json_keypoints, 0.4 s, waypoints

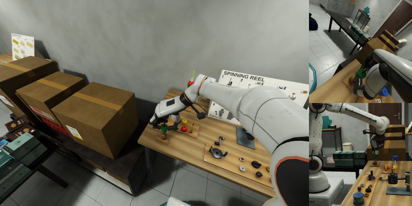R 408 299 77, -5 3 -100, -30 95 4, 17, tips 24 40 154, 25 92 157, 9 64 89, -15 60 80, -31 59 73. Camera 19 190 607, 70 29 -66, 39 -92 0
{"arm": {"points": [414.1, 296.0, 196.8, 413.3, 281.6, 76.2, 402.4, 316.8, 77.7], "thumb": [23.8, 39.8, 154.2], "index": [24.7, 92.3, 156.7], "middle": [8.7, 63.6, 89.2], "ring": [-14.6, 60.5, 79.7], "little": [-31.3, 59.1, 72.5]}}

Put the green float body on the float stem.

{"arm": {"points": [414.6, 296.6, 203.8, 414.4, 280.5, 83.2, 402.5, 318.9, 84.8], "thumb": [23.7, 36.7, 153.6], "index": [24.5, 94.8, 156.1], "middle": [8.8, 62.8, 89.1], "ring": [-14.8, 60.3, 79.9], "little": [-30.5, 58.7, 72.4]}}
